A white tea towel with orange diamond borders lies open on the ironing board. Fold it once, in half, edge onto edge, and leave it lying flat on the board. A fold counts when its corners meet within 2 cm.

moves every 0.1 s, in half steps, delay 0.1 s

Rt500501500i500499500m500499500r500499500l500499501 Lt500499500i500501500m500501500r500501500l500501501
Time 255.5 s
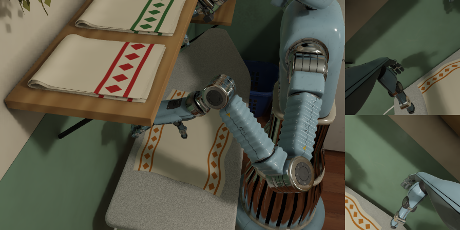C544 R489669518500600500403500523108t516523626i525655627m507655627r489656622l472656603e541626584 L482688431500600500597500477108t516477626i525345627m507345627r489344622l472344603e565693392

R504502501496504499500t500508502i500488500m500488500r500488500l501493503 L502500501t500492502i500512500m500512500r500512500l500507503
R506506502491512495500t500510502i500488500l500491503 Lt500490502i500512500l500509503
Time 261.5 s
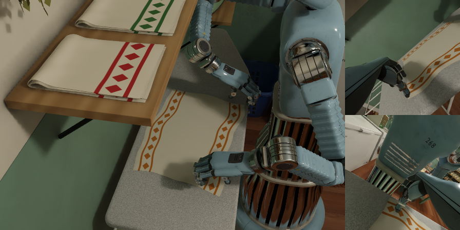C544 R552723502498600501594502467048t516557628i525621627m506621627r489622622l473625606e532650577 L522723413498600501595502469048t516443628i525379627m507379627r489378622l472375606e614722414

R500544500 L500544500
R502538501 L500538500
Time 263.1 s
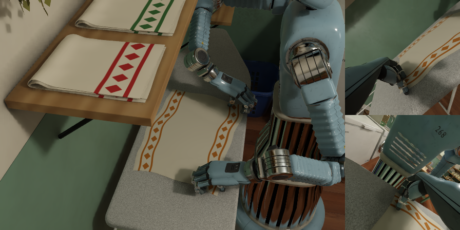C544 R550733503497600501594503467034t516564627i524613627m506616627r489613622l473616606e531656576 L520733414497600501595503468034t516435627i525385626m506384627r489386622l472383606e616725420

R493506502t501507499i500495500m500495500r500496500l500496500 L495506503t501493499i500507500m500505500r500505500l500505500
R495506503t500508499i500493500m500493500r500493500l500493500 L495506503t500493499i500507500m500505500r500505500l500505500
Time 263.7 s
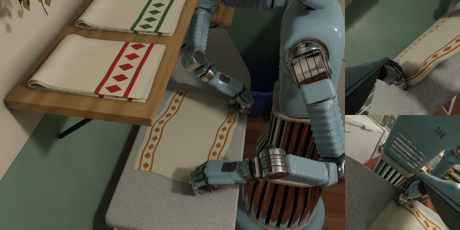C544 R549733504498600500594502467015t516575626i524604626m506608627r489606622l472607606e531657576 L518733415497600501595503468015t516425625i525394626m506393626r489395623l472393606e614726420

R493506504t500503500i500497500r500496500 L496506501t500498500i500504501m500502501l500502500
R495508503t501506497i500494500m500493500r500493500l500494500 L491510502t501494496i500507499m500506500r500507500l500506500
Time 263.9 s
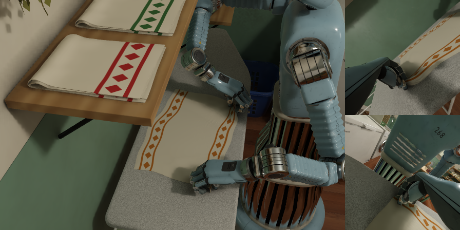C544 R548733504497600500594503467011t516577626i524602626m506606627r489604622l472605606e531656576 L518733415497600501595503468011t516423626i524397627m506394627r489396623l472394606e614725419

R495508503 L493510502
L495508503
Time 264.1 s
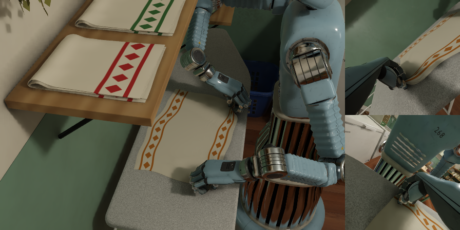C544 R547733504497600501594503467002t516580625i524598626m506601627r489599622l472601606e531656576 L517733415498600501595503468003t517419624i524401626m506398626r489402623l472398606e613726419

R497496503t501504499i500497500m500498500r500497500l500497500 L495496503t500498499m500502500l500502500e491506504
R493482504 L491482504t500497500i500502501
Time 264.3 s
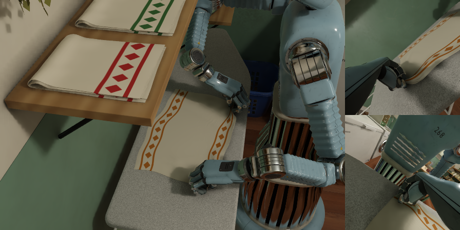C544 R547733504497600501594503467001t516581624i524597626m506600627r489598622l472600606e531657576 L516733415497600501595503468002t517419624i524402625m506399626r489403623l472399606e612726419

R479462507m500498499 L479462507r500501500
R466446511t500504499r500499500l500499500 L468446512m500501500l500501500
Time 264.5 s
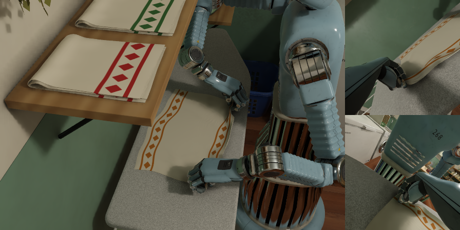C544 R544729505497600501594503467000t517581625i525597627m506600627r489596622l472598606e531654576 L514729416498600501595503468001t517419624i524402626m506400626r489403623l472400606e608725417

R461448514 L461446514m500502500
R461460514m500498500 L461456514t500497499i500502499
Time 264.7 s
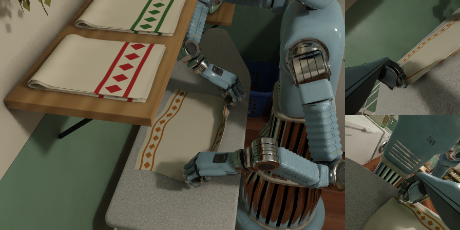C544 R540723506497600501594503467000t516581625i525597627m506599627r489595622l472598606e532651577 L510723417498600501595502468001t517419624i525402627m506400626r489404622l472401606e602723412

R470474512 L470472510
R484486506 L483486508
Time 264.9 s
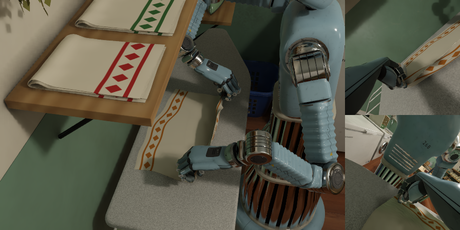C544 R537720508498600501594503467000t516581625i525597627m506599627r489595622l472598606e532650577 L506720418498600501595502468001t517419625i525402626m506401626r489404622l472401606e600722410

R493494502 L493494504
hold
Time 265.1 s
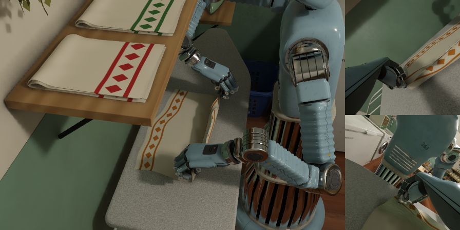C544 R535719508498600501594503467000t516581625i525597627m506599627r489595622l472598606e532650577 L505719419498600501595502468001t517418625i525402626m506401626r489404622l472401606e597722409

hold
L502500501
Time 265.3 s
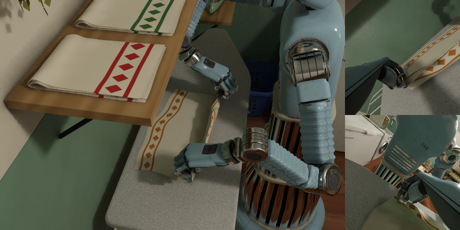C544 R535719508498600501594503467000t516581625i525597627m506599627r489595622l472598606e532650577 L505719419498600501595503468001t517418625i525402626m506401626r489404622l472401606e596722409

hold
hold
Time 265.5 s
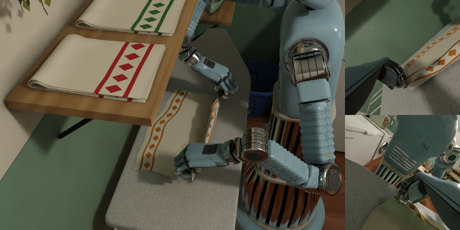C544 R535719508497600501594503467000t516581625i525597627m506599627r489595622l472598606e532650577 L505719419498600501595503468001t517418625i525402626m506401626r489404622l472401606e597722409

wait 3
R492498506501500504500 L490498506499500498500
R484498514503500511500 L475498514497500495500
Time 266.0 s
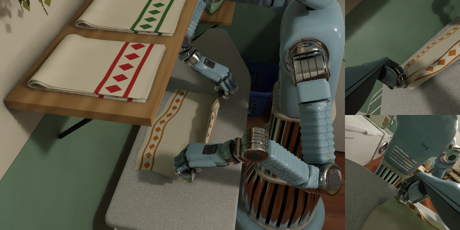C544 R535719508497600501594503467000t516581625i525597627m506599627r489595622l472598606e532650577 L505719419497600501595503468001t517418625i525402626m506401626r489404622l472401606e597722409

R471500521507500519500 L460500522498500491500e447492489
R463504527510500524500 L448504529497502489500e432490489
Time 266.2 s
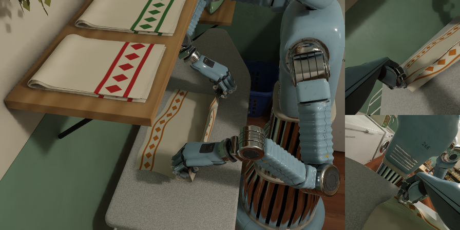C544 R533719509493600502594507467000t516581625i525597627m506599627r489595622l472598606e532648578 L502719420500600500595500468001t517418625i525402626m506401626r489404622l472401606e593721408

R455512533511500528500 L436514534495502488500
R450522538510500530500 L431520537493500488500
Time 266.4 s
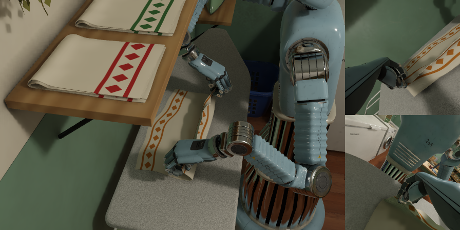C544 R529719512484599506593517467000t516581625i525597627m506599627r489595622l472598606e533645578 L497719423504600499594496467001t517418625i525402626m506401626r489404622l472401606e586720407

R450526536510500532500 L433524537494500486500
R455528533510500530500 L436528536495502488500
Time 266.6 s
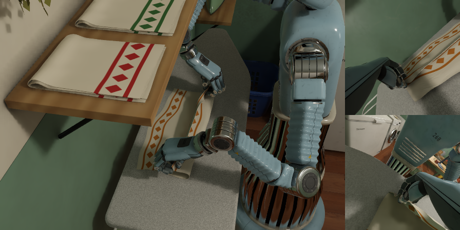C544 R521722518470595511589532468000t516581625i525597627m506599627r489595622l472598606e534641580 L488722428511599496594488467001t517418625i525402626m506401626r489404622l472401606e573716406

R463524527509500526500 L446526530496502491500
R471520523509500521500 L458520523498500493500
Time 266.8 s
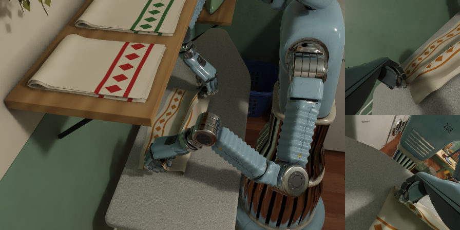C544 R517724521462591513586540469000t516581625i525597627m506599627r489595622l472598606e534641580 L482725431515599494593484467001t517418625i525402626m506401626r489404622l472401606e569716406

R481512515506500514500 L473512515499500496500
R493506509502500507500 L486506506
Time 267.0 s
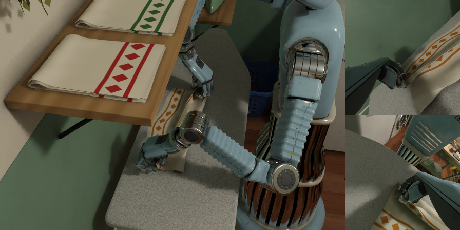C544 R512727524453587517582550471000t516581625i525597627m506599627r489595622l472598606e535639580 L477728434519598493592480467001t517418625i525402626m506401626r489404622l472401606e562714408

R499502504
hold
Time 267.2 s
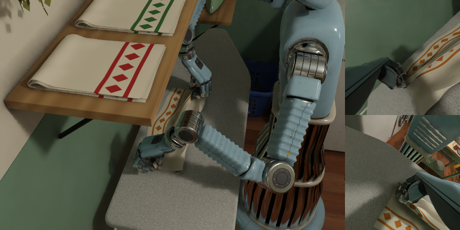C544 R511727524452586517581551471000t516581625i525597627m506599627r489595622l472598606e535639581 L476728435520598493592479467001t517418625i525402626m506401626r489404622l472401606e562714408

hold
hold
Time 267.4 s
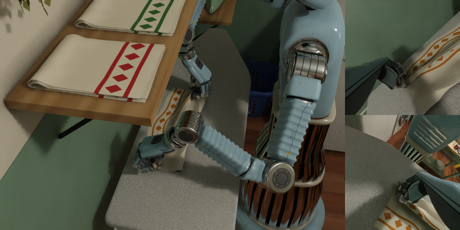C544 R511727524452586517581551471000t516581625i525597627m506599627r489595622l472598606e535639581 L476728435519598493592479467001t517418625i525402626m506401626r489404622l472401606e562715408

R502500501e499508504
Re499532516
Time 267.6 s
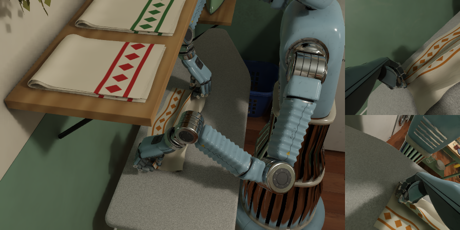C544 R511727524452586517581551471000t516581625i525597627m506599627r489595622l472598606e535639581 L476728435519598493592480467001t517418625i525402626m506401626r489404622l472401606e562715408

Re498548520
Re500554521 L500498500498500499500
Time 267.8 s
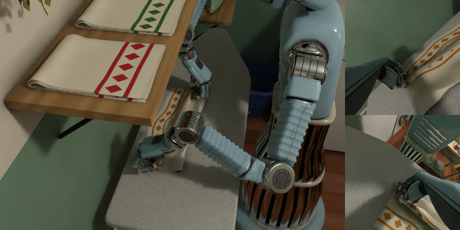C544 R511727524452586517581551471000t516581625i525597627m506599627r489595622l472598606e535642582 L476728435519598493592480467001t517418625i525402626m506401626r489404622l472401606e562715408

Re499558516
Re501554513
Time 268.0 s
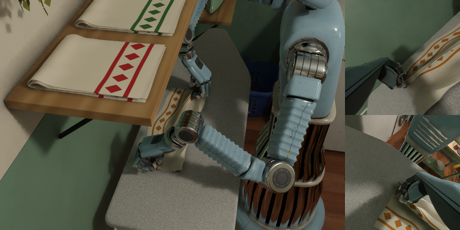C544 R511727524452586517581551471000t516581625i525597627m506599627r489595622l472598606e535648585 L476728435519598493592479467001t517418625i525402626m506401626r489404622l472401606e562714408

R500500500
Re499514502
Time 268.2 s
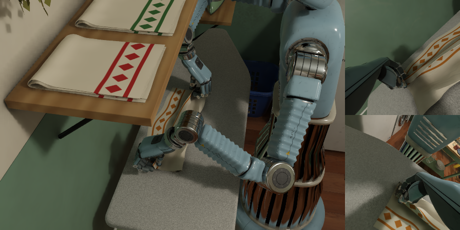C544 R511727524452586517581551471000t516581625i525597627m506599627r489595622l472598606e535655586 L476728435520598493592479467001t517418625i525402626m506401626r489404622l472401606e562714408

hold
hold
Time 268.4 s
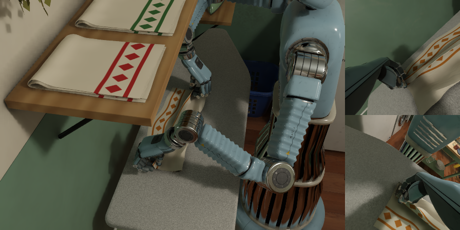C544 R511727524452586517581551471000t516581625i525597627m506599627r489595622l472598606e535656586 L476728435520598493592479467001t517418625i525402626m506401626r489404622l472401606e561714408

hold
R497500503
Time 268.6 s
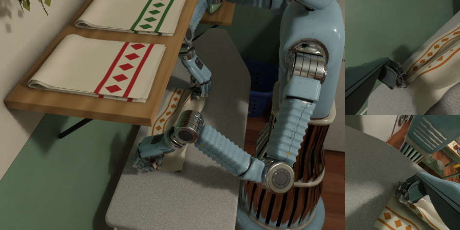C544 R511727524452586517581551471000t516581625i525597627m506599627r489595622l472598606e535656586 L476728435520598493592479467001t517418625i525402626m506401626r489404622l472401606e561715408

R490500506 L500500500
R485500508
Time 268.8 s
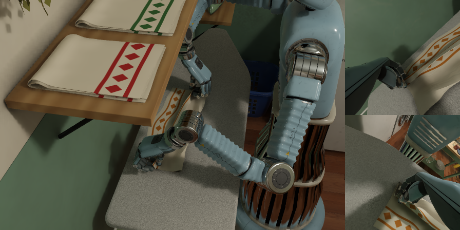C544 R511727524452586517581551471000t516581625i525597627m506599627r489595622l472598606e535656586 L476728435520598493592479467001t517418625i525402626m506401626r489404622l472401606e561715408

R483500508
R481500507 L500500500
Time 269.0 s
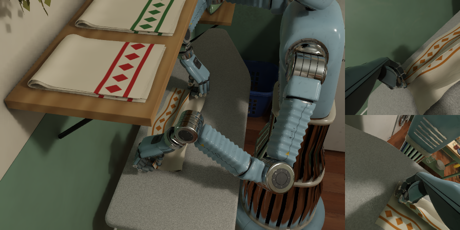C544 R509727525452586517581551471000t516581625i525597627m506599627r489595622l472598606e535656586 L476728435520598493592479467001t517418625i525402626m506401626r489404622l472401606e561715408

R483500508 L498500501
R486498506 L495500503
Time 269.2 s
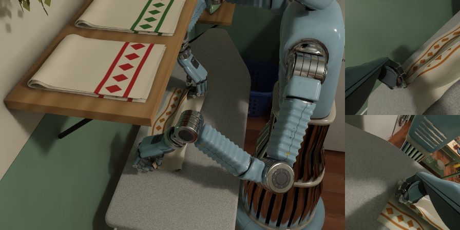C544 R506728526452586517581551471000t516581625i525597627m506599627r489595622l472598606e534657585 L476728435520598493592479467001t517418625i525402626m506401626r489404622l472401606e561715408

R488498505t501505498 L491498504
R490498506t501502499i500500499m500501500r500502501l500502500 L489498503t500501500i499500500m500499500r500498500l500498500
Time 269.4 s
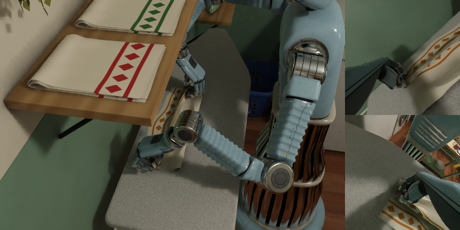C544 R505727526452586517581551471000t516581625i525597627m506599627r489595622l472598606e534657585 L475728435520598493592479467001t517418625i525402626m506401626r489404622l472401606e561715408

R490498506t500495501i500507500m500506500r500510501l500510500 L489498503t500506502i500493501m500493501r500491500l500491501
R488496505t500490502i500512501m500510501r500512500l500512500 L489496503t499511502i500490501m500490501r500489500l500488500
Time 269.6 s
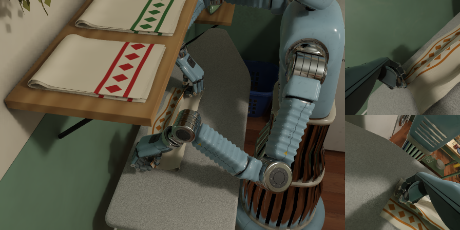C544 R504727527452586517581551471000t516581625i525597627m506599627r489596622l472598606e534657585 L474728436520598493592479467001t517419625i525402626m506401626r489403622l472401606e559714409

R489496503t500490503i500511501r500511500l501512500 L490496506t500510503i500490501m500491501r500488500l501489500
R489496503t500488501i500510500m500509500r500510500l501510500 L490494506t500510501i500491500m500492500r500490500l501490499
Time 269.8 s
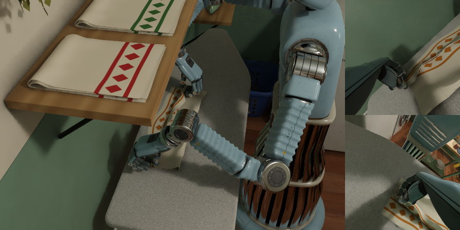C544 R503727528452586517581551471010t516577626i525603627m506604627r489604623l472606607e534656585 L472728436520598493592479467012t516424626i525396627m506395627r489396623l472393607e558714409

R491494504t500491500m500505500 L490494506t500504500
R495488505500504500500t501489501i500515500m500515500r500514500l500512499 L491490502501500502500t500514501i500485500m500485500r500486500l500485500
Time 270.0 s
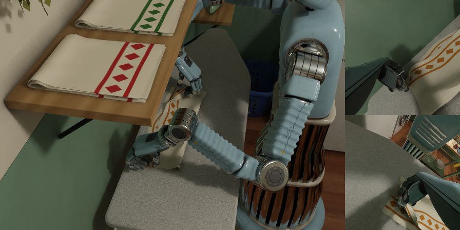C544 R501726528452586517581551471026t516569627i525611627m506611627r489611623l473614607e534656584 L471727436520598493592479467026t516431627i525389627m506388627r489388623l473385606e556713409

R498480508498510499500t500482501i500517500m500517500r500516500l500515499 L495482496t500516501i500482500m500483500r500484500l500487500
R501468511497514497500t500489500i500514500m500515500r500515499 L496468493503500505500t500515500m500486500r500486500
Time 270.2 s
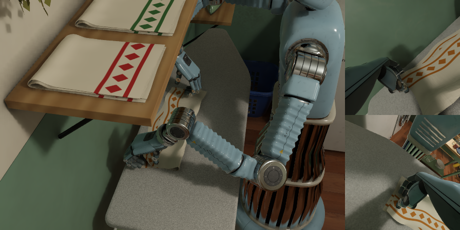C544 R501725528452586518581551470035t516564629i525616627m507615628r489616623l473618607e534656584 L470726437519598493592480467034t516435629i525385627m507384627r489384623l473380606e556713409

R505458512495518495500t500492498l500507500 L495458488504500507500t500509498l500493500
R512448516496524493500t500496499l500504500 L497450480504500509500
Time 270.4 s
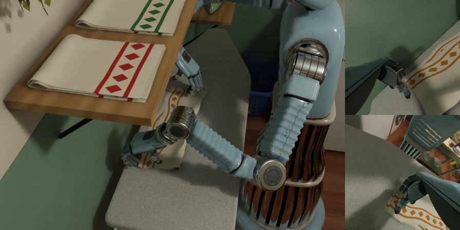C544 R501722529454587519580550465059t516552629i525628627m507628628r489627623l473629606e535654586 L469723436518598494592481467059t516447629i525372627m507372628r489372623l473372606e555712409

R522442517494528490500r500501500 L501444473503500511500e498488491
R531440517494530490500 L506442471503500511500e502488492
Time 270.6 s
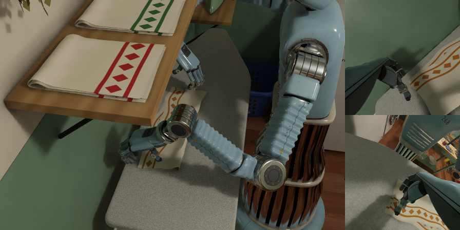C544 R502717531459588522577547457064t516550628i525629627m507630628r489630622l473632606e536652589 L469718434514599495593485467065t516452628i525370627m507371627r489370623l472367606e555710408

R534444518494530490500l500501500 L509442467503500511500
R535448516494528492500 L512446466504500509500
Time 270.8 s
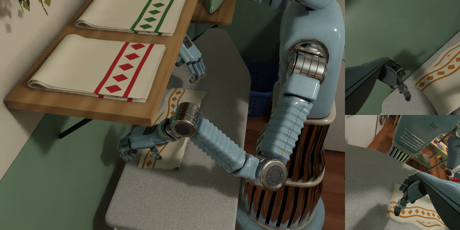C544 R507708534466591524572542445065t516548628i525629627m507630628r489631622l473633606e541647596 L469710430508600497594491466065t516452628i525370627m507371627r489370623l472367606e555708406

R534454514494526492500 L511454468504500509500
R528464512496522493500 L510462474502500509500
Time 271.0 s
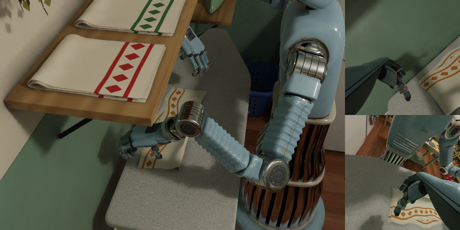C544 R510704535470592525568539439065t516548628i525630627m507630628r489631622l473633606e543646598 L470705427505600498594494466065t516452628i525370627m507371627r489370623l472367606e556707405

R524472509498516493500 L510470480502500507500
R515482504497510495500 L506482487
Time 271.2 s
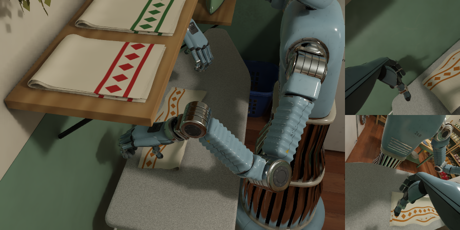C544 R514699537476593526563536431065t516548628i525630627m507630628r489631622l473633606e547644603 L471700423501600499594499466065t516452628i525370627m507371627r489370623l472367606e557706403

R508492502499506498500 L502490492
hold
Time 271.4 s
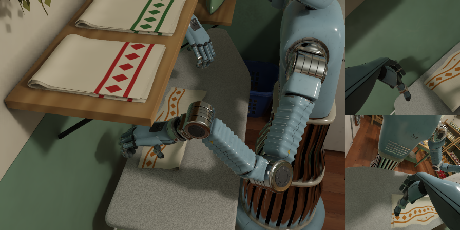C544 R515698537477594526561535429065t516548628i525630627m507630628r489631622l473633606e548644604 L472699422500600500594500466065t516452628i525370627m507371627r489370623l472367606e557706403

hold
L502500501
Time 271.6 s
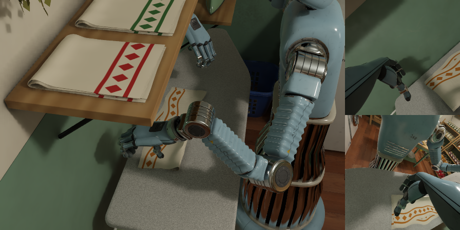C544 R516698537478594526561534428065t516548628i525630627m507630628r489631622l473633606e548643604 L472698422500600500594500466065t516452628i525370627m507371627r489370623l472367606e557705403

hold
hold
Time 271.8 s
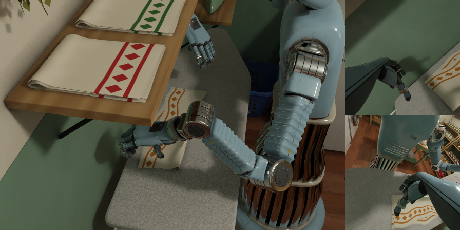C544 R516698537478594526561534428065t516548628i525630627m507630628r489631622l473633606e548643604 L472698422500600500594500466065t516452628i525370627m507371627r489370623l472367606e557705403

hold
hold
